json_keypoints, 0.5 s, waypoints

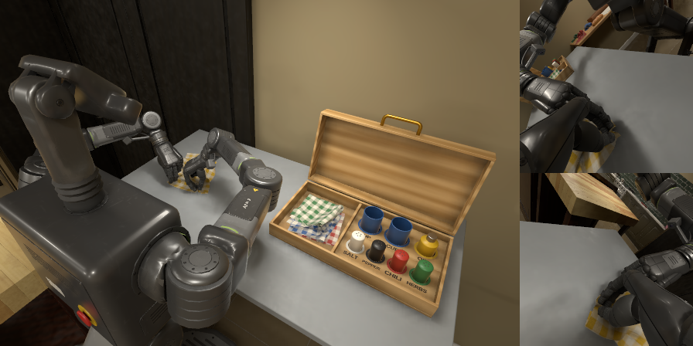R 432 202 17, 0 0 -100, -49 87 0, 0, tips 15 38 125, 24 54 125, 7 51 126, -10 41 57, -21 41 52. L 419 321 17, 0 0 -100, 28 96 0, 1, tips 16 -39 125, 23 -58 124, 6 -52 127, -9 -41 57, -21 -41 52. Base. Camera -138 -441 724, 66 43 -62, 53 -85 -1
{"right": {"points": [432.3, 201.6, 136.9, 437.2, 193.0, 16.9, 427.4, 210.5, 16.9], "thumb": [15.2, 38.1, 124.9], "index": [23.6, 53.5, 124.9], "middle": [6.9, 50.8, 126.3], "ring": [-9.5, 40.9, 57.1], "little": [-21.5, 40.7, 52.0]}, "left": {"points": [418.8, 321.1, 136.6, 421.4, 331.1, 16.6, 415.7, 311.1, 16.6], "thumb": [15.9, -39.4, 125.2], "index": [22.8, -58.3, 124.3], "middle": [6.4, -52.1, 126.6], "ring": [-9.5, -40.8, 57.3], "little": [-21.3, -40.7, 51.8]}, "base": [0.0, 0.0, 0.000]}

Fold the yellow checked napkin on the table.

{"right": {"points": [420.0, 173.4, 186.8, 423.5, 164.3, 66.8, 416.4, 182.9, 66.8], "thumb": [16.1, 51.4, 120.3], "index": [22.6, 49.4, 123.4], "middle": [5.8, 43.4, 122.8], "ring": [-9.9, 42.8, 55.8], "little": [-21.3, 41.1, 51.6]}, "left": {"points": [411.9, 294.4, 186.7, 413.3, 303.9, 66.6, 409.7, 284.2, 66.7], "thumb": [15.8, -52.6, 120.8], "index": [22.7, -56.8, 124.3], "middle": [5.7, -44.2, 122.8], "ring": [-10.4, -42.7, 55.8], "little": [-21.0, -40.8, 51.6]}}
